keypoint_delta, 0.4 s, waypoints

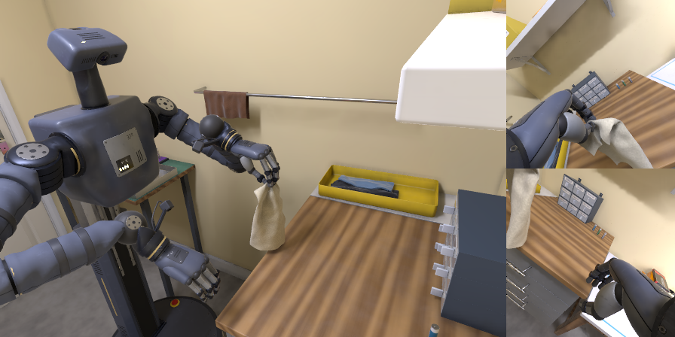R -161 552 523, 18 98 10, 92 -14 -36, 34, tips 15 23 124, 21 71 125, 4 71 125, -12 72 121, -28 74 109. L 6 396 713, 35 91 -21, -79 41 46, 0, tips 11 -44 122, 17 -55 126, 4 -58 125, -13 -49 122, -27 -51 109. Base. Camera 768, -4 44 90, 100 8 0

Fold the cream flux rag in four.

R502501499495500502503499499t500500500i500500500m500500500r500500500l500500500 L502501499500500501500500501t507479490i503518493m500508497r500500500l500500500 B460500500
